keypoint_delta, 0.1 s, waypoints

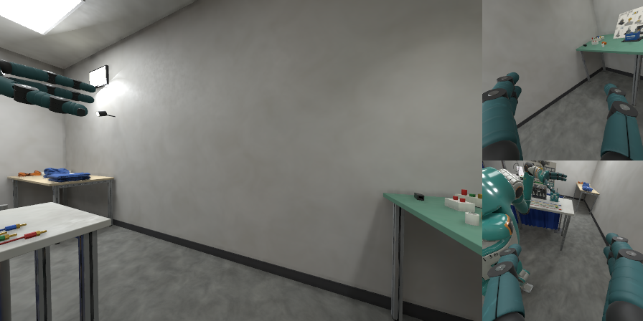R 244 -108 83, -85 32 43, 37 -22 90, 126, tips 0 -75 146, 12 74 147, -12 74 147. L -281 -101 287, 74 14 66, 56 43 -71, 126, tips 0 75 145, 12 -74 147, -12 -74 147. Base. Head 44 1. Camera 255, 0 2 100, 100 0 0

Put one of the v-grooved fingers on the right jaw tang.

R499499499501501500501500500 L499500498501500501500500501 B507510487
